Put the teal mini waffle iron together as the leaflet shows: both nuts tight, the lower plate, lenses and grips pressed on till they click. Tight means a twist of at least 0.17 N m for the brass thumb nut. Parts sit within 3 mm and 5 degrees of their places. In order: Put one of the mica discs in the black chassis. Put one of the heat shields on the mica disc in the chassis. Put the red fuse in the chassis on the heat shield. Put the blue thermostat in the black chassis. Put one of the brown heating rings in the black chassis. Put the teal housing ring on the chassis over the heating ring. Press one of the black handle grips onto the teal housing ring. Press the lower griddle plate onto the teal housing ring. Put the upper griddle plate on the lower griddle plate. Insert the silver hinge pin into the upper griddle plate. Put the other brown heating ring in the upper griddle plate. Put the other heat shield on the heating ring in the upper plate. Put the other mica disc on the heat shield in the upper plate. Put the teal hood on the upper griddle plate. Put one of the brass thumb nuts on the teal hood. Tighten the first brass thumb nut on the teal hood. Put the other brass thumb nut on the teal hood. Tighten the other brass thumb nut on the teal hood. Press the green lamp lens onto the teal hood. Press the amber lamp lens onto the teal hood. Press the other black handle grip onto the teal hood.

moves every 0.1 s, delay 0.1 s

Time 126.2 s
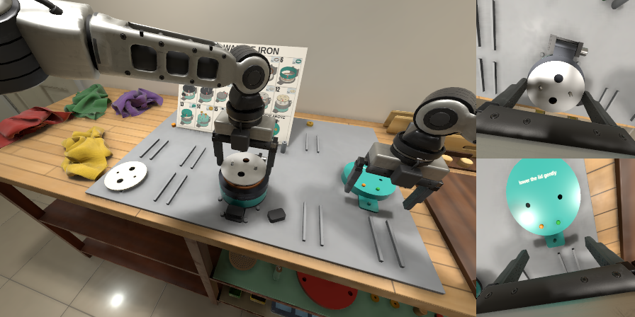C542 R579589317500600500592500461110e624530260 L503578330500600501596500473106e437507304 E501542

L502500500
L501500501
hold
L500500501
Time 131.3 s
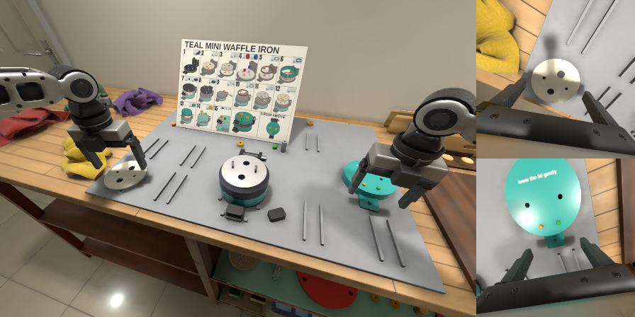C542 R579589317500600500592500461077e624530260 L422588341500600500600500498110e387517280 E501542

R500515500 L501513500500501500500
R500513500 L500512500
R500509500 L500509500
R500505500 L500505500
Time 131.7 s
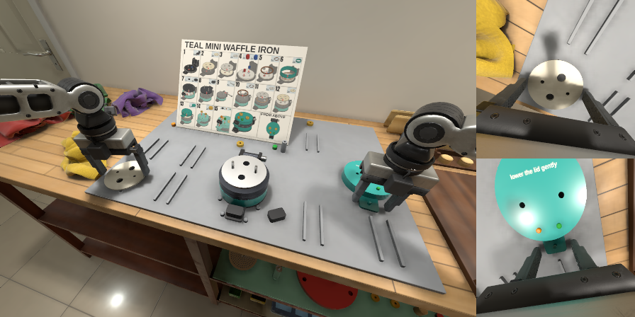C542 R579596317500600500592500461058e624532261 L422594341500600500600500498110e388519281 E501542

hold
hold
L500500500
hold
L500500500500500500493
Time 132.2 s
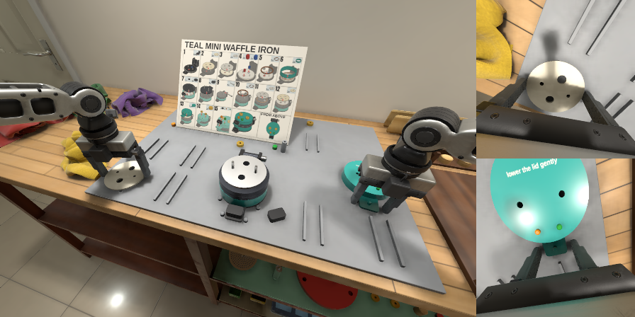C542 R579597317500600500592500461058e624533261 L422595341500600500600500498110e388519281 E501542

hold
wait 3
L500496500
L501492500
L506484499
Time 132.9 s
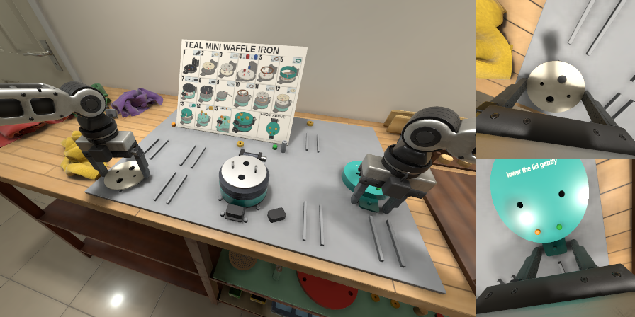C542 R579597317500600500592500461058e624532261 L422595341500600500600500498107e388519281 E501542

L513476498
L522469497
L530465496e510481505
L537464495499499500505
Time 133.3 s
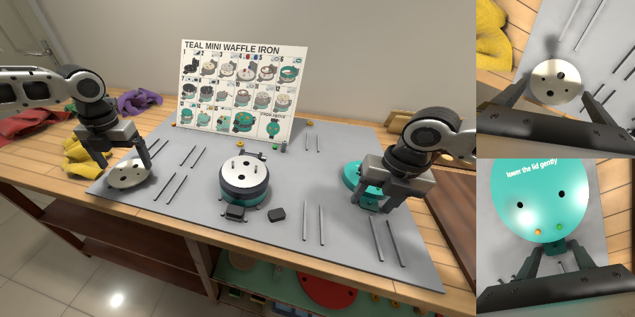C542 R579597317500600500592500461058e624533261 L429583340500600500600500498108e390513282 E501542

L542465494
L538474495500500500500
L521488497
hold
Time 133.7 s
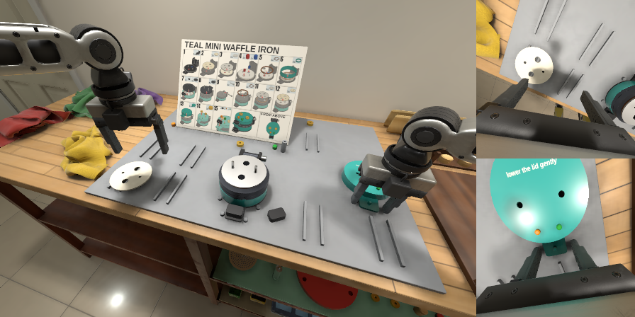C542 R579597317500600500592500461058e624532261 L445570338499600500600501498103e396507286 E501542

hold
L495503501500498500507
L489506501500496500500
L481512502500493500500
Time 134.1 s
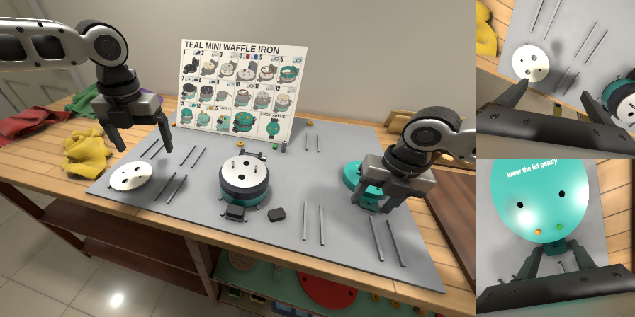C542 R579597317500600500592500461058e624532261 L444571338499600500600501500110e395508285 E501542

L475517503500490500500
L471523504500489500500
L469525504500489500500
L474523503500490500500e491509493
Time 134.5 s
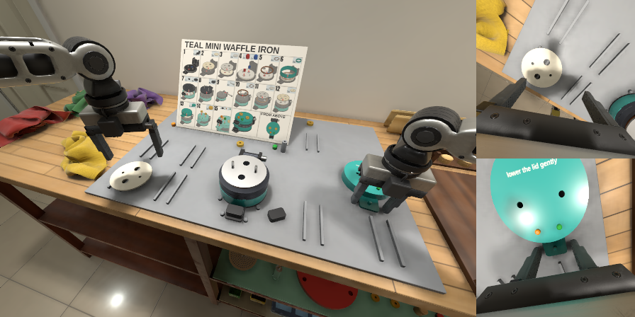C542 R579597317500600500592500461058e624532261 L435577339500600500599500512110e391512283 E501542

L482519502500493500500e495505496
L490513502500496500500
L495509501
hold
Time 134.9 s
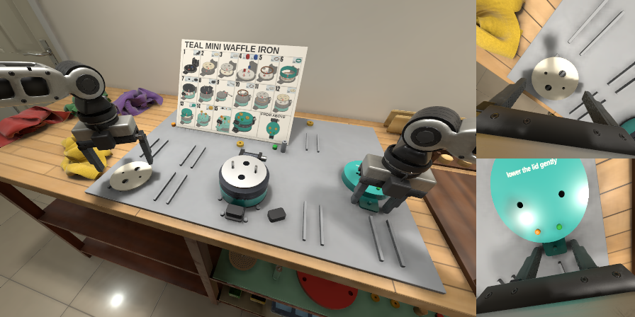C542 R579597317500600500592500461058e624532261 L426586340500600500597500523110e389515281 E501542

hold
hold
L501503500
L501506500501499500500
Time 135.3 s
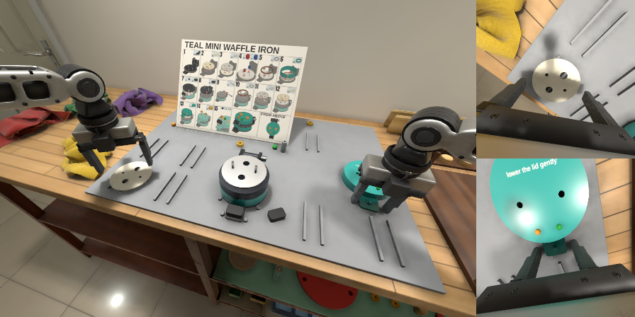C542 R579597317500600500592500461058e624532261 L426587340500600500597500524110e388516281 E501542

L501511500
L500514500
L500515500
L500513501
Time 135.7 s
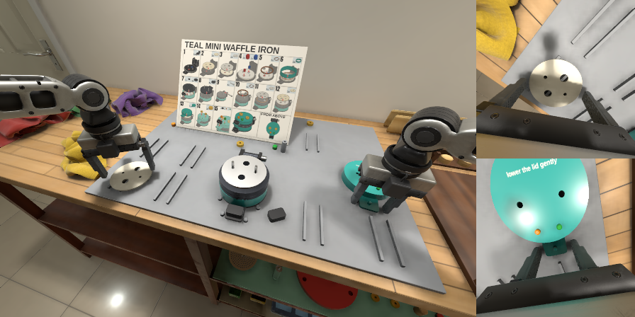C542 R579597317500600500592500461058e624532261 L426592340500600500597500524110e388517281 E501542

L500509500
L500504500
hold
hold
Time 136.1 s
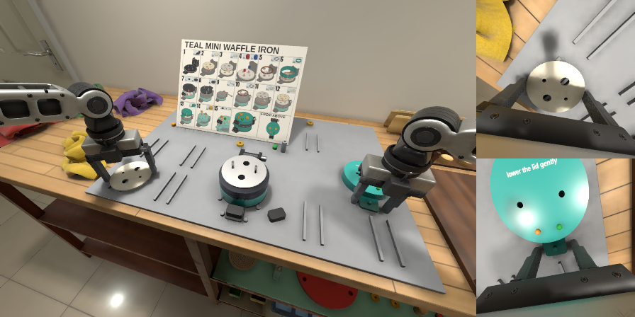C542 R579597317500600500592500461058e624532261 L426595340500600501597500524110e389519282 E501542

hold
L500500500500500500491
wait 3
L500498500
L501495500
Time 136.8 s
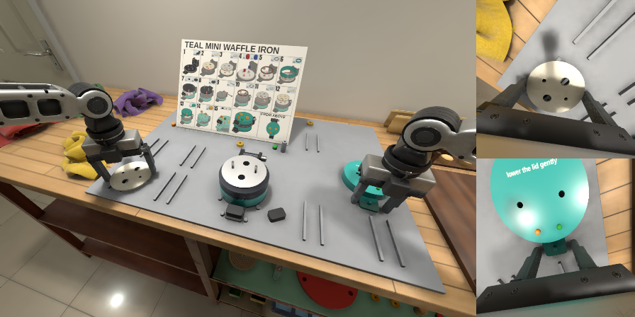C542 R579597317500600500592500461058e624532261 L426595340500600501597500524107e389519282 E501542

L503488500
L508481499
L515473498e505487502
L523467497e508484504
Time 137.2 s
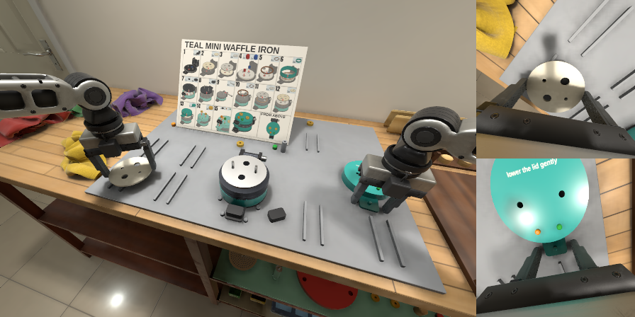C542 R579597317500600500592500461058e624532261 L430587340500600501597500524107e389516282 E501542

L531464496e511483506
L537464495e516481509
L542467495e520481512
L545473494e523483514
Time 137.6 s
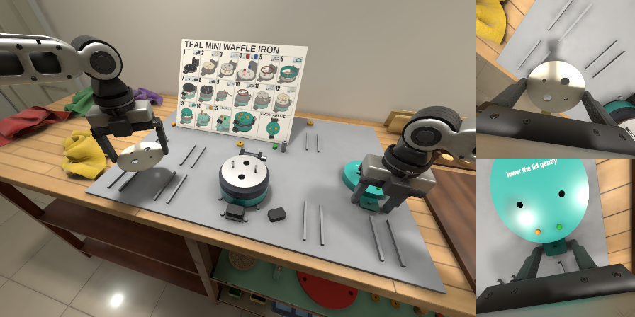C542 R579596317500600500592500461058e624532261 L445572338500600501597500524107e396508285 E501542

L548481494e526486516
L552489493e531488518
L554495493500499499500e534491518
L554499494e536494518
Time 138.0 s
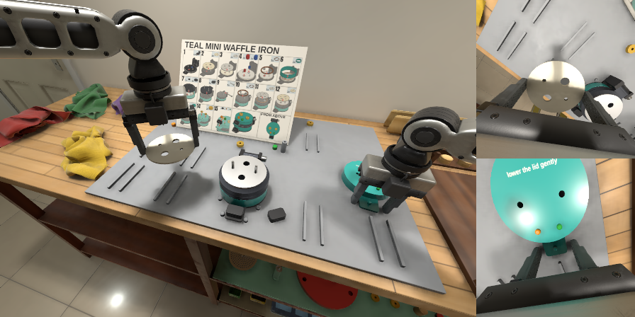C542 R579597317500600500592500461058e624532261 L467566335500600501597500525107e409502293 E501542

L553501494e538496517
L551503493500500500500e539497515
L548504493e539499513
L545505494e537501511
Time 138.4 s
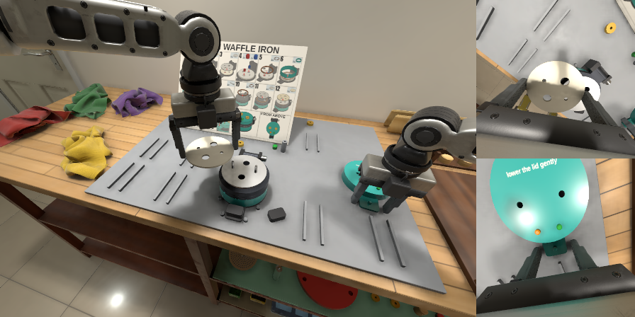C542 R579597317500600500592500461058e624532261 L489567332499600500597500525107e426501299 E501542

L538507496e531503508
L529509497
L519508498
L510506499
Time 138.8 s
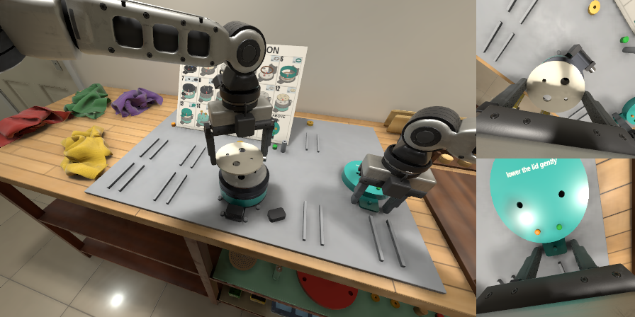C542 R579597317500600500592500461058e624532261 L502571330500600500597500525107e436502302 E501542

L504504499
L501502500500499500500
L500500500
hold
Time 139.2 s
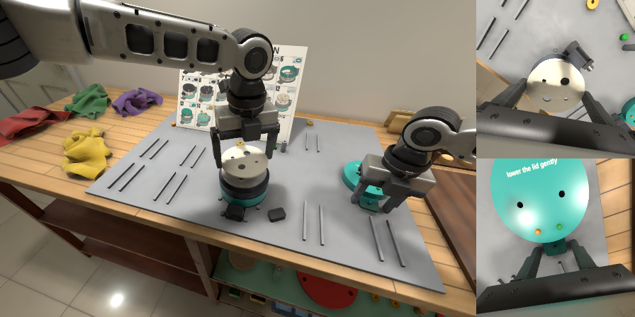C542 R579597317500600500592500461058e624532261 L503572330500600500597500526107e438503303 E501542

hold
L500500500
L500502500500501500500
L500504500500502499500
L500505500
L500505500
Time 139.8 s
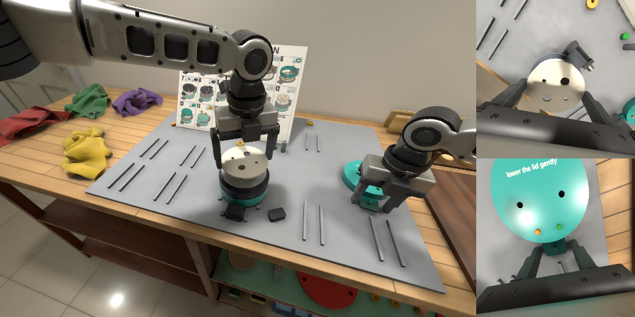C542 R579597317500600500592500461058e624532261 L503573330501600500597499525107e438504303 E501542

L500505500
L500505500
L500506500
L500505500
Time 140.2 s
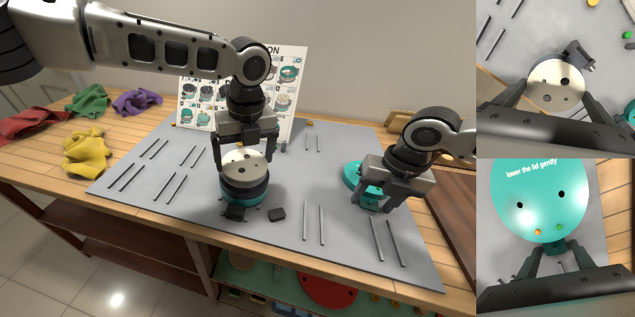C542 R579597317500600500592500461058e624532261 L503575330501600500597499524107e438505303 E501542

L500505500
L500505500
L500505500
L500506500
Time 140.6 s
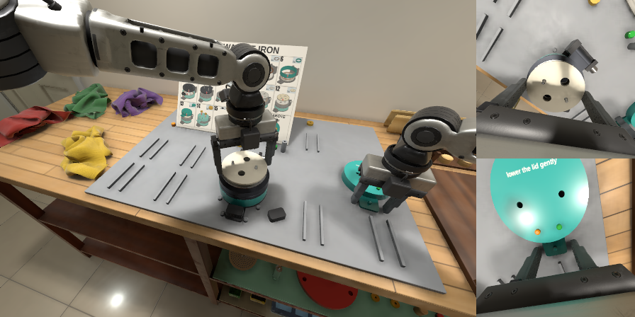C542 R579597317500600500592500461058e624532261 L503577330500600501597499524107e438506304 E501542

L500507500500500500500
L500507500
L500500500
hold
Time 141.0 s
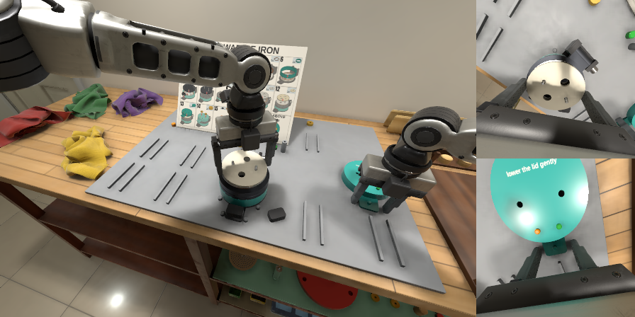C542 R579597317500600500592500461058e624533261 L503578330500600501597500525107e438507304 E501542

hold
hold
hold
hold
L500497500
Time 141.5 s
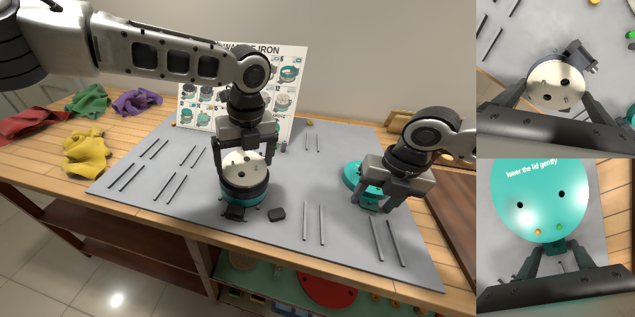C542 R579597317500600500592500461058e624532261 L503577330500600501597499525107e438507304 E501542

L500494500
L500490500
L500488500
L500488500
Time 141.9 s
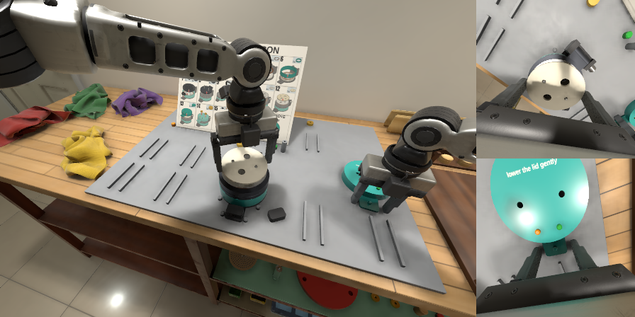C542 R579597317500600500592500461058e624532261 L503574330500600501597499524107e437505303 E501542

L500491500
hold
hold
hold
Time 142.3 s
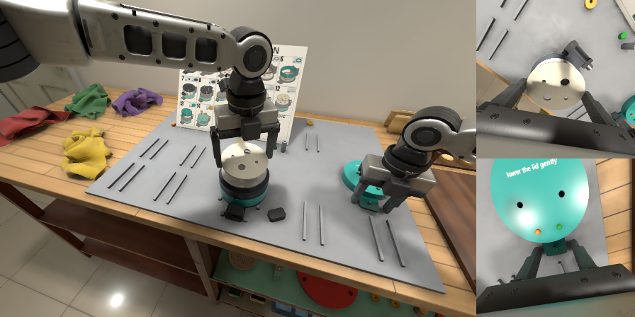C542 R579597317500600500592500461058e624532261 L503572330500600501597499524107e437504303 E501542

L500500500498500500500
L500501500494500499500
L500502501492500498500
L500503501491500497500
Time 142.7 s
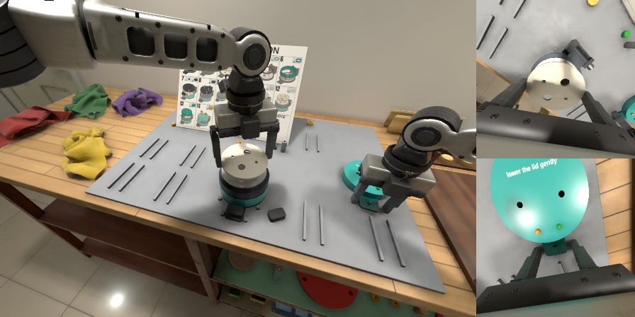C542 R579597317500600500592500461058e624532261 L503572330501600495597500525107e438506304 E501542

L500504500493500498500
L500505500
L500505499499500500500
L500505500
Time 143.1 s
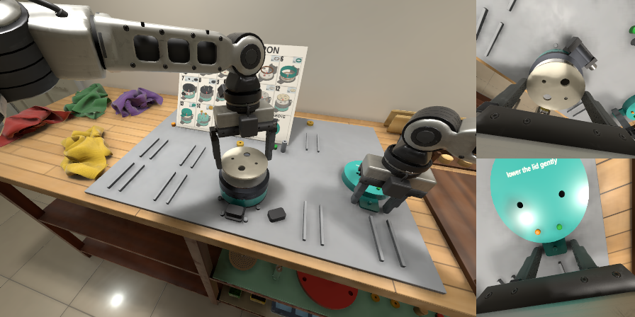C542 R579597317500600500592500461058e624532261 L503574330504599487597500525107e438510305 E501542

L500505500e501499500
L500506501
L500505500
L500505500
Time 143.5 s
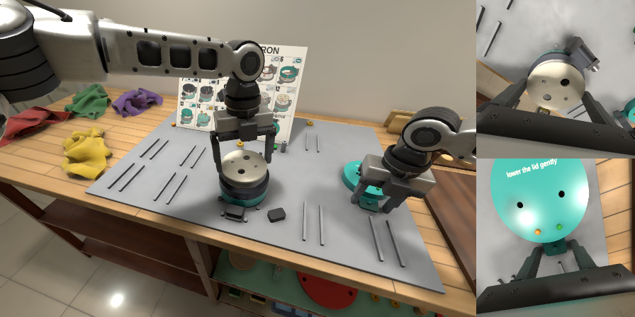C542 R579597317500600500592500461058e624533261 L503576330504599487597500525107e438510305 E501542

L500505500
L500505500
L500506500
L500507500
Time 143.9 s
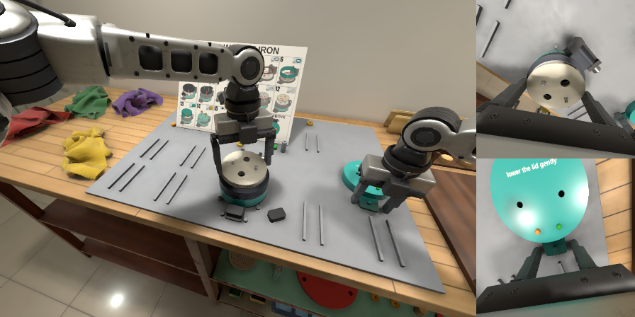C542 R579597317500600500592500461058e624533261 L503578330503599487597500525107e438511305 E501542

L500500500
hold
hold
hold
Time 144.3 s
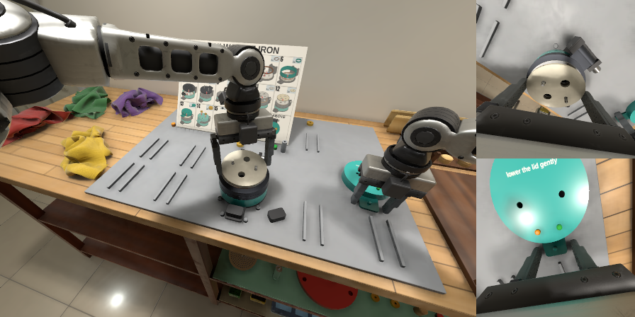C542 R579597317500600500592500461058e624533261 L503578330504599487597500525107e438511305 E501542

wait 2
L500497500
L500493500
L500489501
L500487500
